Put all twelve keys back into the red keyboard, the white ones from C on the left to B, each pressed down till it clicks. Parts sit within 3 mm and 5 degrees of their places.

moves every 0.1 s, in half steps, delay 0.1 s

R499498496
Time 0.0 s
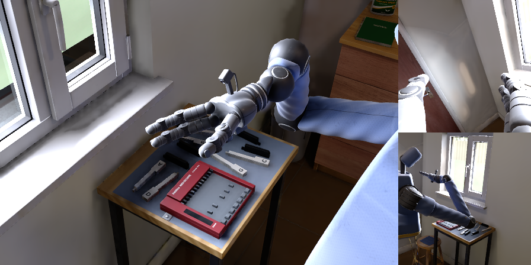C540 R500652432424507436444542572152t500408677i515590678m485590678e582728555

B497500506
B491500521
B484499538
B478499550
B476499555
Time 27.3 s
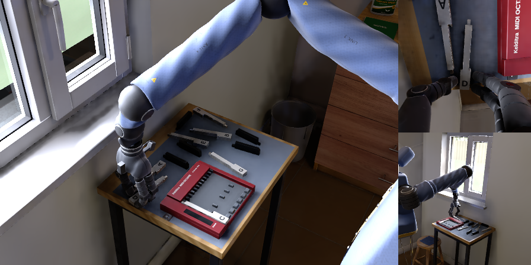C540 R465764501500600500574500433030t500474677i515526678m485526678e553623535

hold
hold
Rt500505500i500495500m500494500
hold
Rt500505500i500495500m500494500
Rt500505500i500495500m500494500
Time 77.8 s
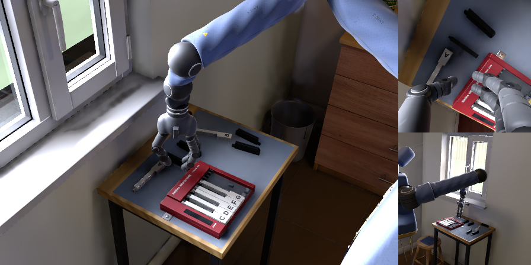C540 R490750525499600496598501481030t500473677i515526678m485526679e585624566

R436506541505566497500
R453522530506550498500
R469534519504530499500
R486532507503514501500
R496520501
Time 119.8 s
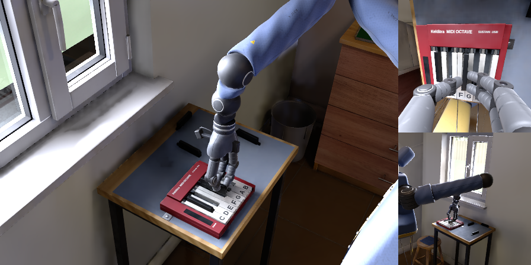C540 R526754504498598483554516583006t500485676i515513678m485514678e606627579

R494502492518498490500
R492502488520498486500
R494502487520498486500
R496504491514498493500
R499504496508498497500
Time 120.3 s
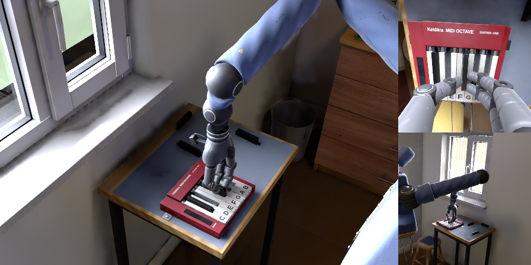C540 R524755503507600498553498585006t500484676i515513678m485513678e590622569

R502504499
R499502498502500499500
hold
hold
hold
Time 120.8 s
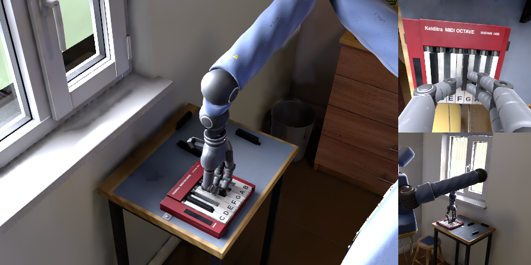C540 R524756503508600500552496585006t500484676i515513678m485513678e589622568

hold
Rt500507497i500495498m500494497
Rt500502499i500498499m500498499
Rt500499500i500501500m500501500
Rt500498500i500502500m500502500
Rt500497500i500503500m500503500
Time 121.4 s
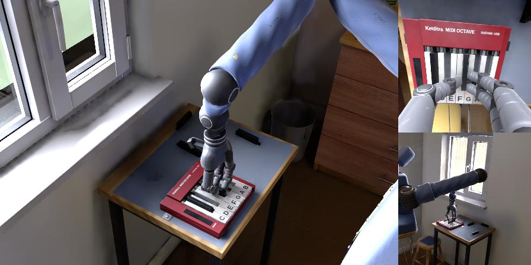C540 R524756503508600500552496585009t500483676i515515678m485515678e589622568

Rt500497500i500503500m500503500
Rt500498500i500503500m500504500
hold
Rt500499500i500502500
hold
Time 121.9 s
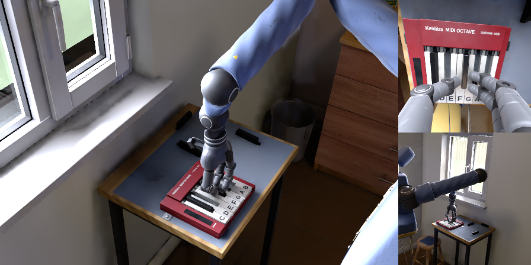C540 R524756503508600500552496585017t500479676i515519678m485520678e589622568

hold
hold
R501486497
R499476498498500501500
R489474498494500509500
R479480497490502517500
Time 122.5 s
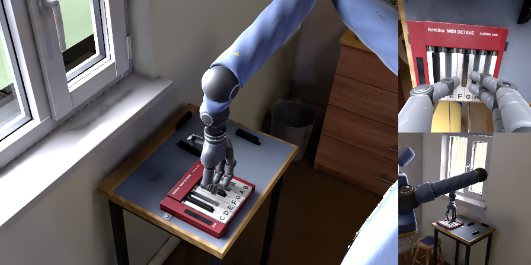C540 R523753503505600498552499585018t500479676i515519678m485520678e592621569

R476492500486502519500
R476504500486502519500
R486518500490500514500
R496524501e516524516
R502518499
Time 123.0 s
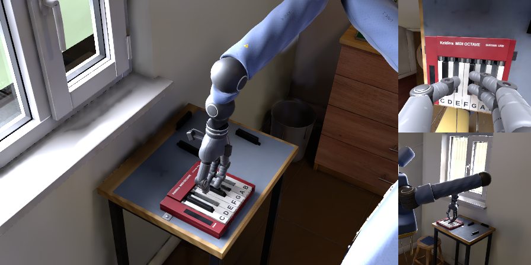C540 R519754503492599489552513584016t500479676i515517676m485517676e601627576

R501518497i500502502m500502502
R499518498i500503502
Ri500504503m500504503
Ri500505503m500506503
R499516496i500506504m500507504
R499514496t500498500i500509504m500509504
R498500494i500510504m500510505
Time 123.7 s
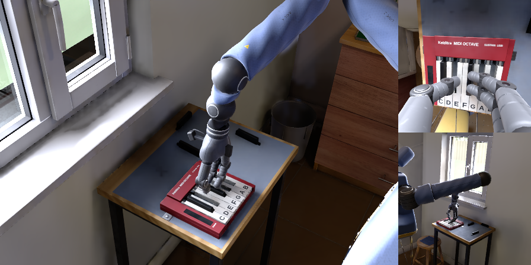C540 R519754503493599489552513584015t500479676i515516676m485516676e601626576

R495482496498502501500i500511504m500511505
R492464520500512500500m500510504
R492452549501526502500i500501500m500503500
R487464577502538503500i500496498m500496498
R482488597501546502500i500495498e547506523
